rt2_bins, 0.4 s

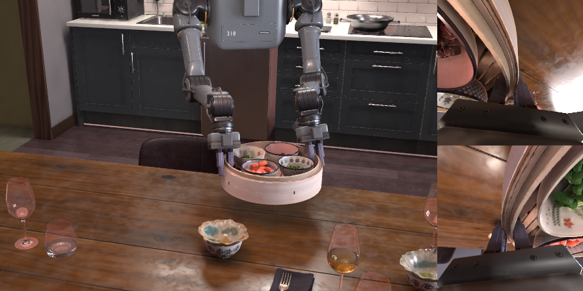R 696 -185 919, 42 0 -91, -10 99 -4, 19. L 665 121 919, 41 9 -91, -11 99 5, 20. Base. Camera 2284 -438 1637, -92 13 -36, 14 99 0

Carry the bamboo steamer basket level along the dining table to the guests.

0 128 128 128 128 128 128 255 128 128 128 128 128 128 255 130 148 128
